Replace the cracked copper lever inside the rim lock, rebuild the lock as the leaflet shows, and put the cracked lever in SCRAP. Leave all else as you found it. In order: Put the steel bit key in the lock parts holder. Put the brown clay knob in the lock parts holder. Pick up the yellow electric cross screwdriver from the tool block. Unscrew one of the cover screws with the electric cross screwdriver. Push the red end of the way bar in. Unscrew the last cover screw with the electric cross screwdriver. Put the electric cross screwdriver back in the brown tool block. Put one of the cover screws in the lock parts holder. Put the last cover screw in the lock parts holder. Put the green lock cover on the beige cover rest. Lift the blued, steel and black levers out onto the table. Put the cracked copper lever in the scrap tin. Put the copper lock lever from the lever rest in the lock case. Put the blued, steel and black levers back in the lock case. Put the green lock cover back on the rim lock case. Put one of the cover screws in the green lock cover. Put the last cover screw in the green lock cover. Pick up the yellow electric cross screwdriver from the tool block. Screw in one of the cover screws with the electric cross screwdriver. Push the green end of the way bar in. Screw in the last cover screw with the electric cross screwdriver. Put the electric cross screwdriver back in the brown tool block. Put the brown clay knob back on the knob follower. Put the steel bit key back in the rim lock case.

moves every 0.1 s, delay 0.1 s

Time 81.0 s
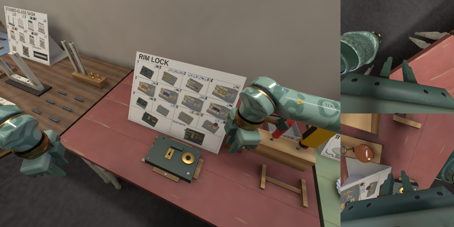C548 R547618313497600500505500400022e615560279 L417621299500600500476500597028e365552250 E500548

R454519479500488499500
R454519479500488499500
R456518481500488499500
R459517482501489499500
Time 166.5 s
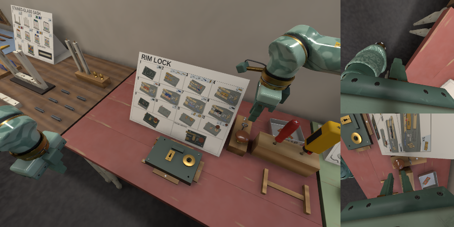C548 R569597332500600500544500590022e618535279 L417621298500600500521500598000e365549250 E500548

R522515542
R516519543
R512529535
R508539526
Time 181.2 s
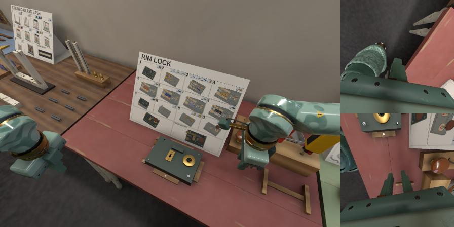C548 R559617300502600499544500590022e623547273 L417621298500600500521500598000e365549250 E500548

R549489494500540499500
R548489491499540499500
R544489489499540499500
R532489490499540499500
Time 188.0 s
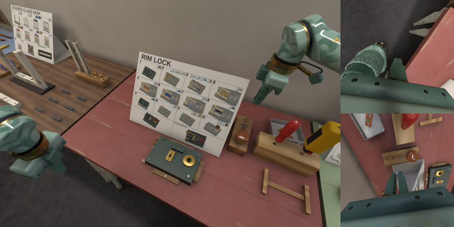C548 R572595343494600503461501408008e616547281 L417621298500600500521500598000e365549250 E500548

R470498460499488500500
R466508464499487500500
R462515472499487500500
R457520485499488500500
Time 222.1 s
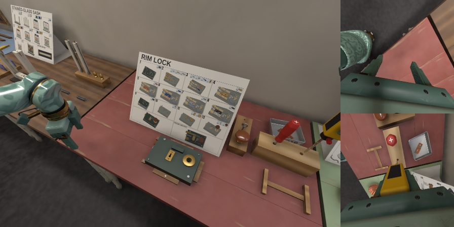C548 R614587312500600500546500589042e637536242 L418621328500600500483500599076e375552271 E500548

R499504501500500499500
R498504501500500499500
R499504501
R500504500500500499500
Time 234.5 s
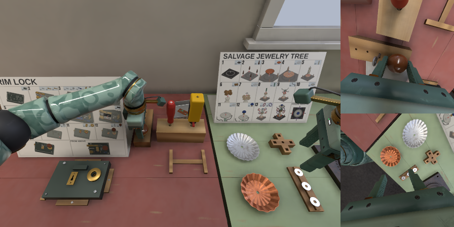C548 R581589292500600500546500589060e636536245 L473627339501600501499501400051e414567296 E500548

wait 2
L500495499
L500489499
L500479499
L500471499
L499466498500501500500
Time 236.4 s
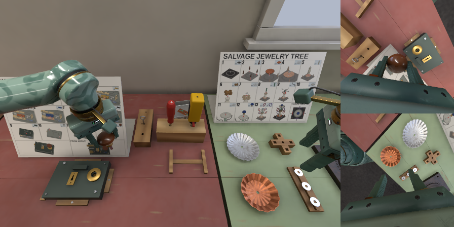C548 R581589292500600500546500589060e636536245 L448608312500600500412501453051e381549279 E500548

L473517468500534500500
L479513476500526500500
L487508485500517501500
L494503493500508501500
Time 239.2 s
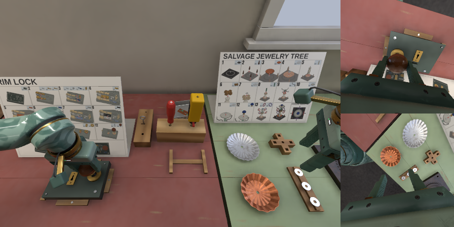C548 R581589292500600500546500589060e636536245 L436623299500600500400500500051e373552267 E500548

L500505500
L500505499
L500505499
L500505500
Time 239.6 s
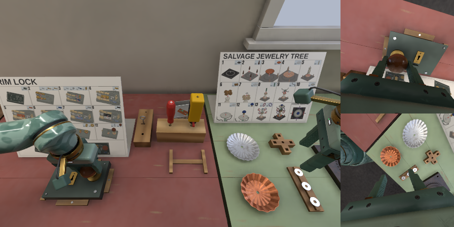C548 R581589292500600500546500589060e636536245 L436626299500600500400500500051e373554267 E500548

hold
hold
hold
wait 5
L500500500500500500525
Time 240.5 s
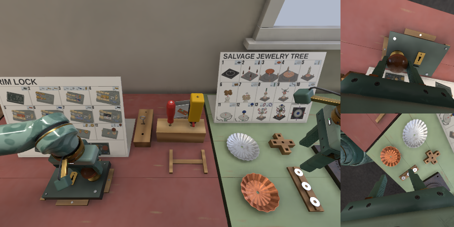C548 R581589292500600500546500589060e636536246 L436627299500600500400500500051e374554267 E500548

hold
hold
hold
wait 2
L500494499
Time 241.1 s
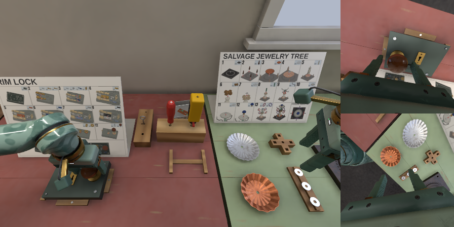C548 R581589292500600500546500589060e636536246 L436627299500600500400500500076e374554267 E500548

L500488500
L501480501
L504474502499502500500
L512473507499508500500
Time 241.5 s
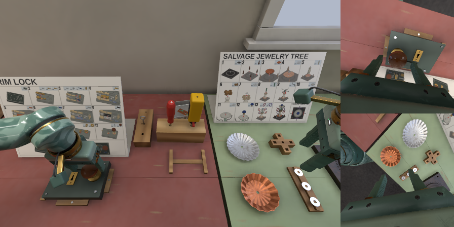C548 R581589292500600500546500589060e636536246 L437620300500600500400500501076e373551268 E500548

L522475513499515500460
L532479520499522500460
L539482525498527500460
L542483527498529501490
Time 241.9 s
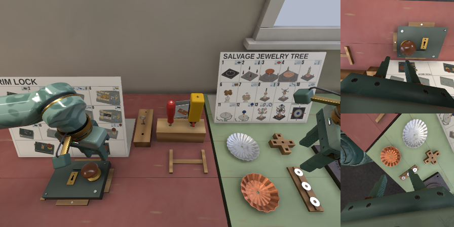C548 R581589292500600500546500589060e636536246 L450610308500600498405501531031e383548281 E500548

L542484527499529501500
L542484526499529501500
L541483526499529500500
L539483528499530500500
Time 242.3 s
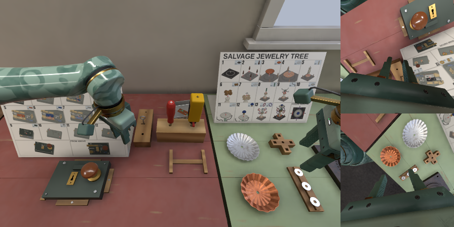C548 R581589292500600500546500589060e636536246 L468603319497600496427501568030e401542296 E500548

L534484531500530501500
L522484536500529501500
L508484541500529501500
L495488545500530501500
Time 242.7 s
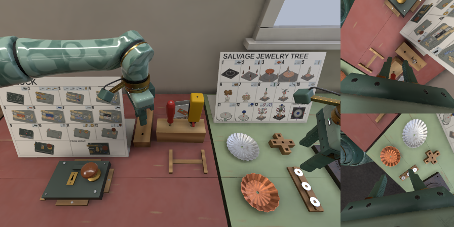C548 R581590292500600500546500589060e636536246 L478597334494600496463501593030e417534302 E500548

L487493546501529501500
L486503540501524501500
L489515529501517501500
L494526516501509501500
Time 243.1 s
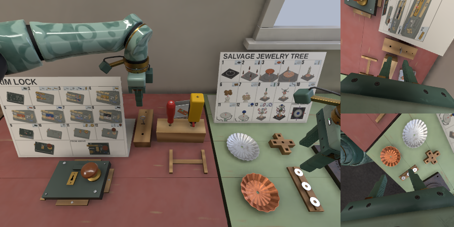C548 R581590292500600500546500589060e636536246 L474597350492600499497501600030e424532304 E500548

L496533507501504500500
L498536501
L499533499
L499525499
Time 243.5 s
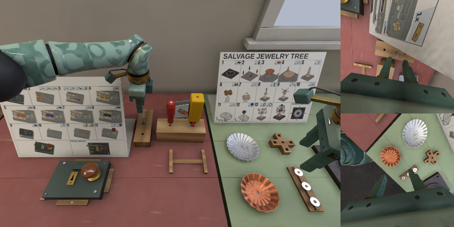C548 R581589292500600500546500589060e636536245 L473612352492600499501501600030e425541304 E500548

L499516500
L500508499
hold
hold
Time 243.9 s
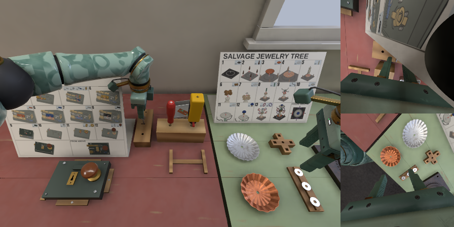C548 R581589292500600500546500589060e636536245 L473616352492600500500500600030e426543304 E500548

L499499500
hold
hold
hold
L500506499500498500500
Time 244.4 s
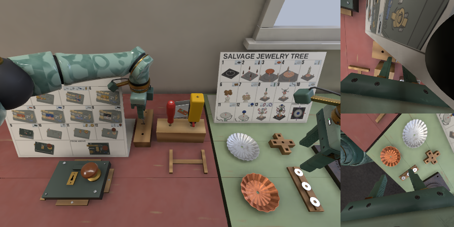C548 R581589292500600500546500589060e636536245 L473616352492600500500500600030e425543304 E500548

L500513499500496500500
L500518499500495500500
L500519500500495500500
L500515500
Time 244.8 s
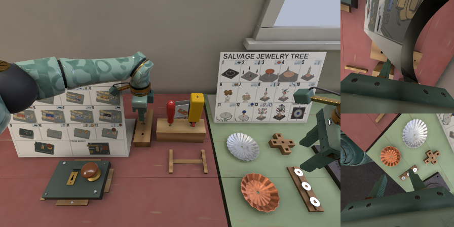C548 R581590292500600500546500589060e636536245 L473622352492600499495500600030e427548304 E500548

L500508499501499500500
L500503499
hold
L500500500
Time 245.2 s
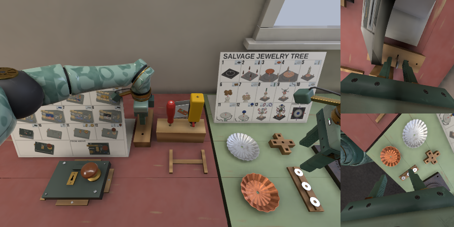C548 R581589292500600500546500589060e636536246 L473625352492600500493500600030e427549304 E500548

L500500500500500500470
hold
hold
hold
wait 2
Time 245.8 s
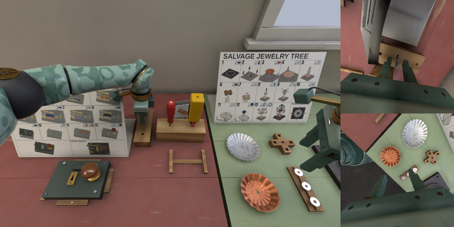C548 R581590292500600500546500589060e636536245 L473626352492600500493500600015e427549304 E500548

hold
hold
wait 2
L499495499
L499489499
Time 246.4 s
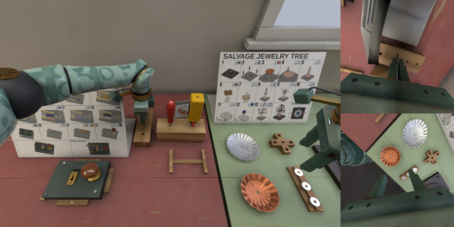C548 R581589292500600500546500589060e636536245 L473626352492600499493500600004e427549304 E500548

L500480500
L500474500
L500468500
L500466499
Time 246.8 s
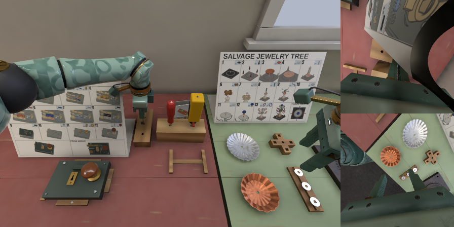C548 R581590292500600500546500589060e636536245 L473617352492600500493500600004e425543304 E500548

L500462499
L500460498
L500465492499504500500
L501473483499509500500
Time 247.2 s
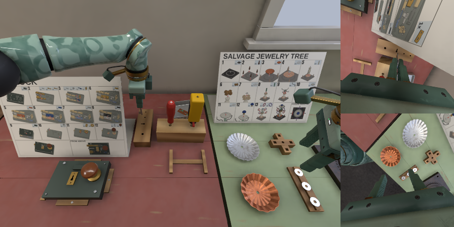C548 R581590292500600500546500589060e636536245 L473600351492600500494499600004e423533304 E500548

L501485469500516501500
L501496457500522501500
L499503451499526500500e475500492
L495506451498527500500
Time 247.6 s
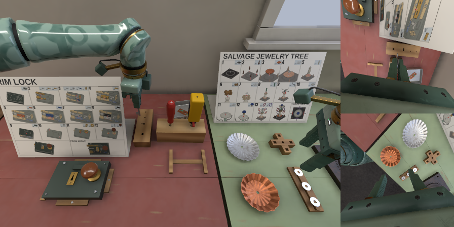C548 R581590292500600500546500589060e636536245 L473596337491600503520499598004e414529301 E500548

L484507456499528500500
L473507462499529500500
L462507468499529500500
L456507472499528500500
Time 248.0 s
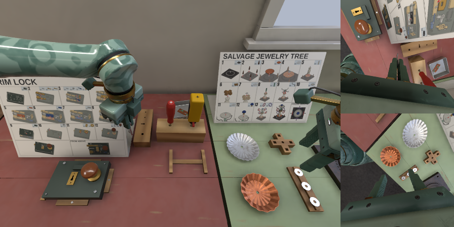C548 R581590292500600500546500589060e636536245 L465598320493600506558499581004e398529293 E500548

L453508474499528501500
L453507475499528501500
L453507475499528501500
L453508475500528501500
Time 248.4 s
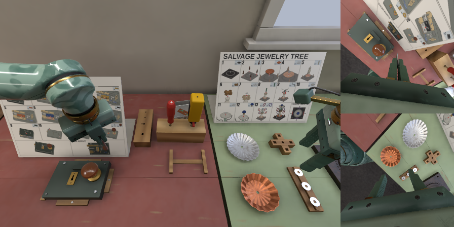C548 R581590292500600500546500589060e636536245 L445601309496600507586500551004e380529277 E500548

L455511475500526501500
L458516477500524501500
L464524481500521501500
L471529484500517501500
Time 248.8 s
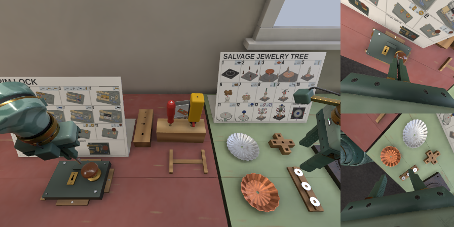C548 R581590293500600500546500589060e636536246 L427607300499600509599500516004e367534256 E500548

L480525489500512501500e491517476
L488517493500507500500
L495509497
hold
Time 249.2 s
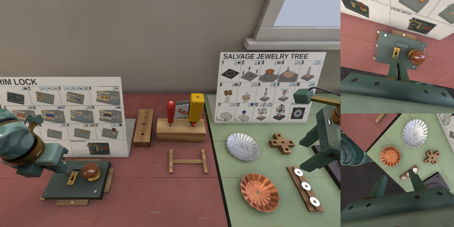C548 R581590293500600500546500589060e636536246 L419617295500600509600500501004e364539249 E500548

L500500500
hold
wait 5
L500501500
L500503500
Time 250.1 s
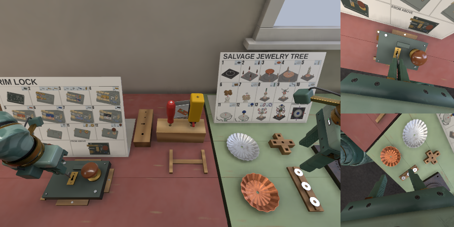C548 R581590293500600500546500589060e636536246 L419617296500600509600500501004e364539249 E500548

L499505499
L499505499500501500500
L500505499
L500506500
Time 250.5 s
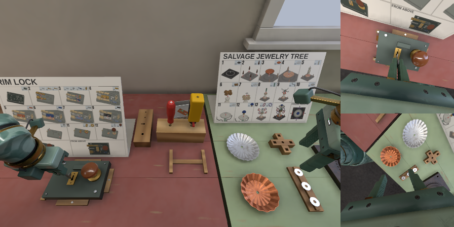C548 R581590293500600500546500589060e636536246 L419619296500600509600500500004e364540250 E500548

L500506500
L500505500
L500505499
L500505499
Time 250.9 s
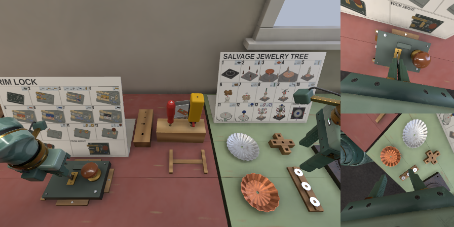C548 R581590293500600500546500589060e636536246 L419622296500600509600500500004e365541251 E500548

L500505500
L500505500
L500505500
L500506499
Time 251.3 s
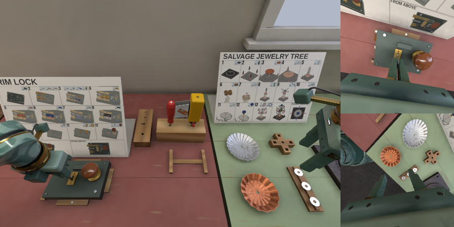C548 R581590292500600500546500589060e636536246 L419624296500600509600500500004e365541252 E500548

L500506499
L500505500
L500505500
L500505500
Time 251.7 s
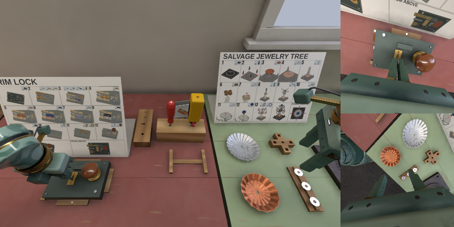C548 R581590293500600500546500589060e636536246 L419626296500600509600500500004e365542252 E500548

L500505499
hold
hold
hold
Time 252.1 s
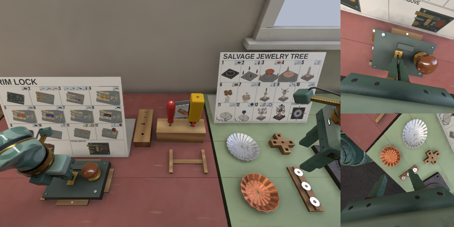C548 R581590292500600500546500589060e636536246 L419628296500600509600500500004e365542253 E500548

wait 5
L500500500500500500526
hold
hold
hold
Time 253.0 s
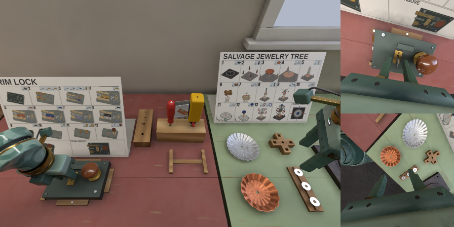C548 R581590292500600500546500589060e636536246 L419629296500600509600500500030e365542253 E500548

hold
hold
L500495500
L500490500
L500483500
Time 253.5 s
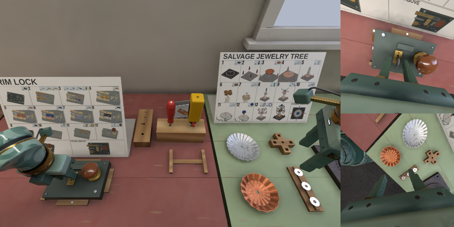C548 R581590292500600500546500589060e636536246 L419627296500600509600500500030e365542252 E500548

L500477500500499500500
L501471499499497500500
L503467498499495500530
L505464497500492500500
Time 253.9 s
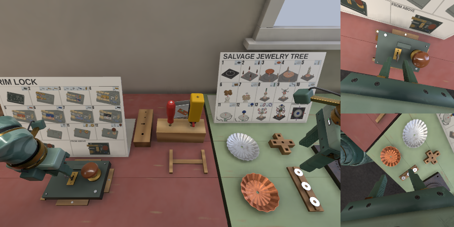C548 R581590293500600500546500589060e636536246 L419617295500600509600500503030e364539249 E500548

L505465497500489500500
L504472497500490500500
L503481498500493500500
L501491499
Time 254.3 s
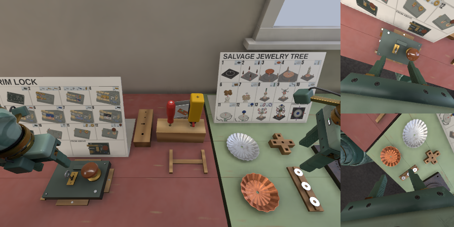C548 R581590293500600500546500589060e636536246 L421603294499600509599500516060e364537247 E500548

hold
hold
hold
hold
